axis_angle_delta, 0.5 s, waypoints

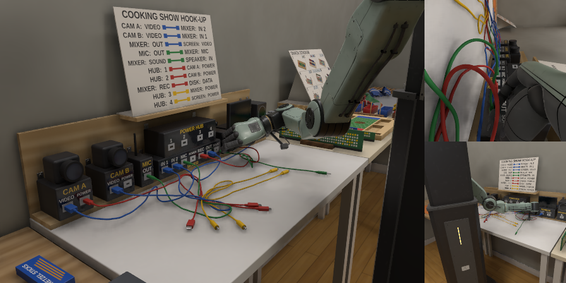R 162 -623 48, 58 -57 -58, 79 57 23, 0, tips 22 45 129, 24 66 132, 8 55 75, -14 52 67. Base. Camera 624 500 426, -33 -90 -27, -94 35 -1

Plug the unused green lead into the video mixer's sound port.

position: 0.1 -0.4 0.1; rotation: -0.77 -0.56 0.29 1.9; thumb: 0.2 1.2 -0.7; index: 0.2 -1.2 -0.7; middle: 0.0 0.0 0.0; ring: 0.0 0.0 0.0
base: 0.0 0.0 0.1
